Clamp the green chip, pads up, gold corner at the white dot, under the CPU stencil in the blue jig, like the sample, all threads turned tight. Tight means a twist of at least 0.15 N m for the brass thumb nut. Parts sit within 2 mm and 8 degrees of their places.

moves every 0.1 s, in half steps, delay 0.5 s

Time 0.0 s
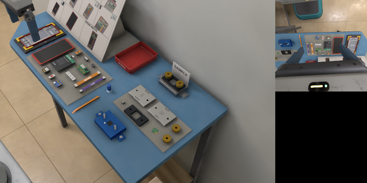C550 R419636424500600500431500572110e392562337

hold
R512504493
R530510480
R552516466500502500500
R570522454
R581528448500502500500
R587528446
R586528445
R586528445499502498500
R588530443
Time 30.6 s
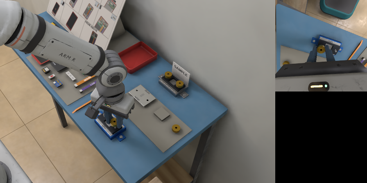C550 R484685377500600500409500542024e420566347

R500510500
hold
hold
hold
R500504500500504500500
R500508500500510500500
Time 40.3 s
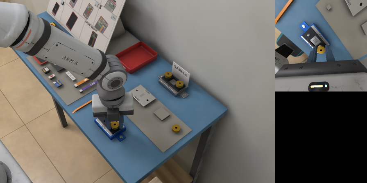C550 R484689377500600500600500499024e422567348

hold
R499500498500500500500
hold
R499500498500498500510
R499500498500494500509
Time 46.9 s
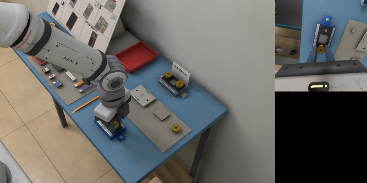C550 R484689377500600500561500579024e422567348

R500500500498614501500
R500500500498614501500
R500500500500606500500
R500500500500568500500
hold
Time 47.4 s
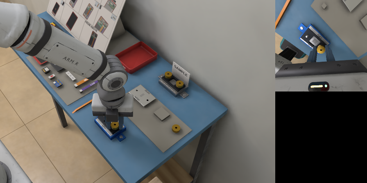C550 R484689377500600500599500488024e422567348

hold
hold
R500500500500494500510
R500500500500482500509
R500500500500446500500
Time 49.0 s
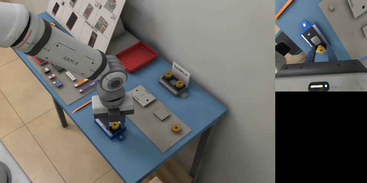C550 R484689377500600500597500526033e422567348

R500500500500388500500
R502500499500386500500
R500500500500386500500
R500500500500386500500
R500498500500386500500
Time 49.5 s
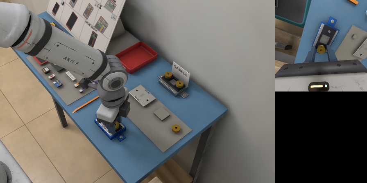C550 R484689377500600500526500596033e422567348

R500498500502388499500
R500500500503388500500
R500500500500386500500
R500500500500386500500
R500500500500386500500
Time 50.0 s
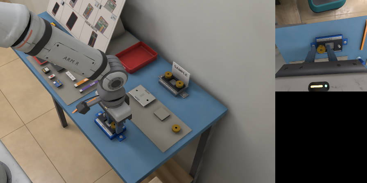C550 R484689377500600500430500572033e422567348

R500500500500388500500
R500500500502386499500
R500498500502386499500
R499498498500388500500
R500500500500388500500
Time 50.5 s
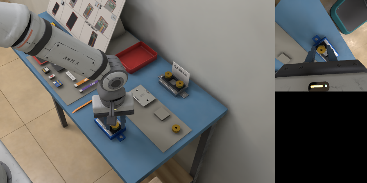C550 R484689377500600500403500477033e422567348

R500500500500394500500
R500500500500432500500
R500500500500474500500
hold
hold
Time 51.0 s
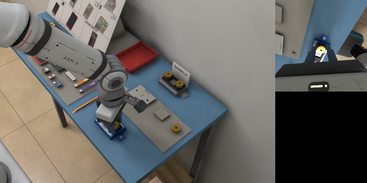C550 R484689377500600500480500402033e422567348

R500500500503506500487
R500500500503518500500
R499500498500554500500
R498500501498590501500
R499500498498610501500
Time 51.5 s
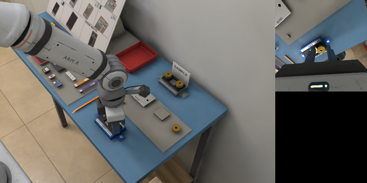C550 R484689377500600500521500402033e422567349

R500500500498614501500
R500500500498614501494
R500500500498614501500
R500500500498612501500
R500500500498612501500
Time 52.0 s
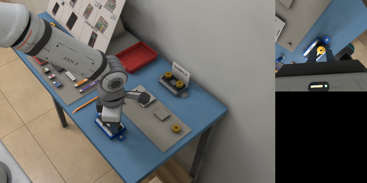C550 R484689377500600501484501401025e422567348

R500500500498614501500
R500500500498614501500
R500500500500614500500
R501500502500614500500
R501500502500612500500
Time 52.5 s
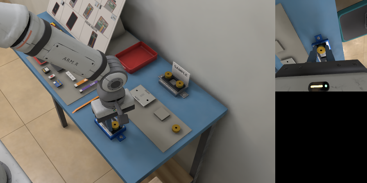C550 R484689377500600500407500463024e422567348

R501500502500612500500
R501500502500614500500
R501500502500614500500
R502500499500614500500
R502500499498614501500
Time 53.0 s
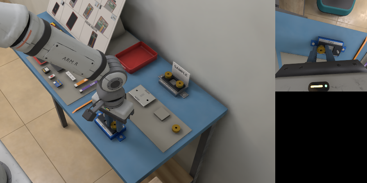C550 R484690377500600500428500569024e422567348

R502500499498612501500
R502500499500612500500
R502500499500614500500
R502500499500614500500
R502500499498614501500
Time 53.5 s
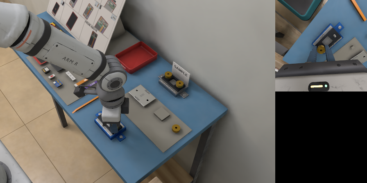C550 R484690377500600500513500599024e422567348

R502500499498614501500
R502500499498612501500
R500500497500612500500
R499500498500614500500
R499500498498606501500
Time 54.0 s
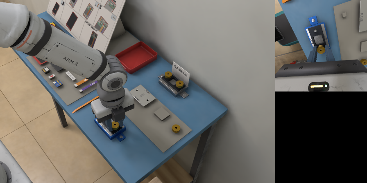C550 R484690377500600501592500540024e422567348

R499500498498568501500
hold
R499500498500504500500
hold
R499500498500498500510
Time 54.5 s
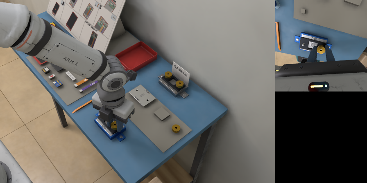C550 R484690377500600501581500441024e422567348

R499500498500494500509
R499500498500482500500
R499500498500446500500
R500498500500412500500
R501498502500394500500
R501500502502390499500
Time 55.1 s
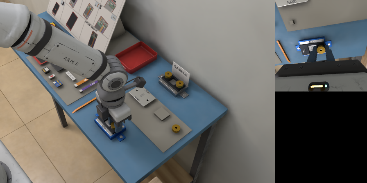C550 R484690377500600500560500420024e423567348

R500500500502390499500
R499500498500390500500
R500500500500390500500
R500500500500390500500
R500498500500390500500
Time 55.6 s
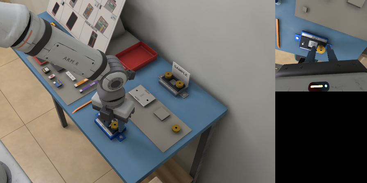C550 R484689377500600500593500464033e422567348

R500498500500390500500
R500500500500390500500
R500500500500390500500
R500500500501390502500
R500500500501390502500
